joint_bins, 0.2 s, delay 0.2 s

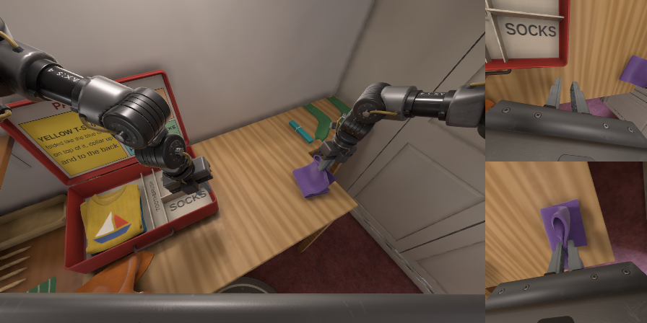R joints 95 38 -120 88 -57 13 -54, 550 -300 108, -5 17 -98, 25 -95 -18, 9. L joints 106 24 -116 134 -55 -12 31, 405 115 196, 12 -23 -97, 27 -93 26, 19. Torso joints 747. Base. Head 0 52. Camera 125 1 686, 62 0 -79, 0 -100 0

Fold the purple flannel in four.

131 117 130 138 119 116 147 20 128 128 128 128 128 128 128 43 128 128 128 128 128 128
